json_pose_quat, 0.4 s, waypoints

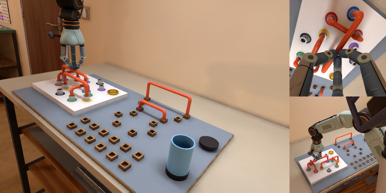R 481 229 116, 1 0 -100, 100 1 1, 3, tips 0 -10 145, 9 5 145, -7 4 145. Base. Camera 51 -501 362, 72 57 -40, 65 -75 9
{"arm": {"position": [0.481, 0.229, 0.116], "rotation": [0.006, 0.703, 0.711, 0.004], "gripper": 0.003, "thumb": [0.000, -0.010, 0.145], "index": [0.009, 0.005, 0.145], "middle": [-0.007, 0.004, 0.145]}, "base": [0.000, 0.000, 0.000]}

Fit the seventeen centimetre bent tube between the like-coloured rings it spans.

{"arm": {"position": [0.480, 0.230, 0.099], "rotation": [0.005, 0.704, 0.711, 0.003], "gripper": 0.000, "thumb": [0.000, -0.008, 0.145], "index": [0.005, 0.003, 0.144], "middle": [-0.003, 0.002, 0.144]}}
